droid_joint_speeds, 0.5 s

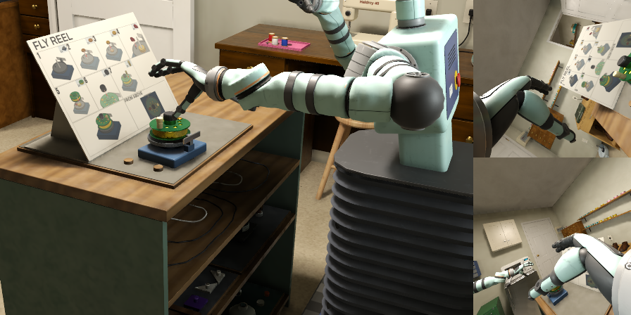R joints 43 43 4 132 -95 56 -139, 384 -82 332, -33 93 -14, 85 36 40, 81, tips 13 -10 103, 18 89 104, 3 90 105. L joints 116 142 -113 128 14 -3 60, 448 479 223, 76 16 -63, -64 34 -68, 81, tips 12 10 103, 17 -89 104, 3 -90 105. Torso joints 188. Camera -154 1488 601, 37 -84 -40, -91 -42 3

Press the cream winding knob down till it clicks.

done
